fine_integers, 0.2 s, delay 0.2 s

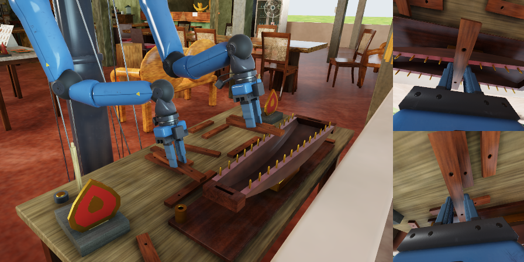R 490 26 59, 30 2 -95, -4 100 0, 27. L 634 210 188, 31 3 -95, -11 99 0, 27. Base. Camera 1105 -462 503, -67 62 -40, 68 74 1
49030,2636,5896,-568,28378,139,2737,63411,20978,18805,-1548,28247,257,2728,0,0,0

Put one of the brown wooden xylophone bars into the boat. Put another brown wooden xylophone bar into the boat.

48986,2629,5931,-569,28375,146,50,70496,20794,18135,-1682,28310,253,0,-8,0,0
